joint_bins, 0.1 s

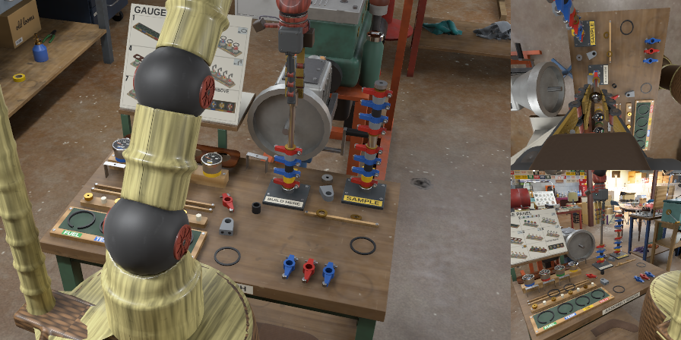R joints -1 30 7 82 -3 60 85, 701 3 1086, 1 -4 -100, -99 -14 0, 21. Torso joints 251. Camera -550 -412 1806, 75 31 -59, 39 -92 2

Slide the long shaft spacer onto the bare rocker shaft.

122 129 131 130 111 124 144 23 128
